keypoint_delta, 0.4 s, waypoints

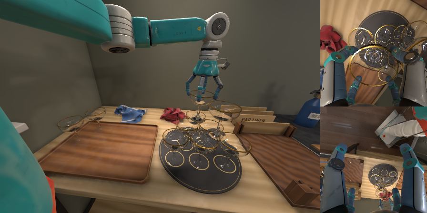R 282 -58 -20, 0 100 0, -74 0 67, 126, tips 0 -73 123, 72 0 123, 0 72 123, -72 0 123. L 164 136 404, 0 100 1, 88 0 -48, 84, tips 0 50 124, 49 0 124, 0 -47 124, -48 0 123. Head 42 25. Camera 380, 0 42 91, 100 0 0

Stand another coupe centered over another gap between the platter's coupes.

R500500500r500500500 L501511499487499507513499493t500494500i486500499m500512499r514500499
